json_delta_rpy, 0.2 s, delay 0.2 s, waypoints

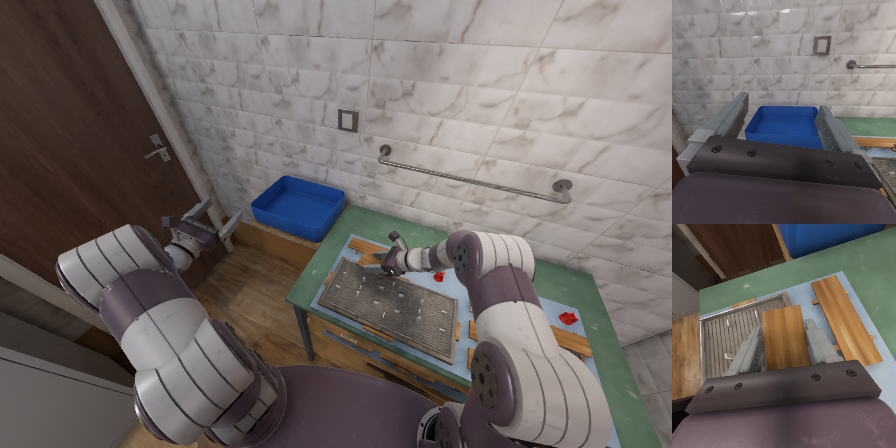R 511 -21 108, 30 70 -64, 92 -38 2, 57. L 442 431 333, 98 -16 7, -14 -97 -21, 94. Base. Camera 22 17 757, 70 14 -70, 19 -98 0

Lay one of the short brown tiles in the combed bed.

{"right": {"position": {"x": -25.4, "y": 44.3, "z": 0.0}, "rotation": {"roll": 0.5, "pitch": -0.3, "yaw": 3.0}, "grip": 0.50}, "left": {"position": {"x": -0.1, "y": -0.5, "z": -0.2}}, "base": {"forward": 0.2, "left": 0.3, "turn_left": 0.1}}
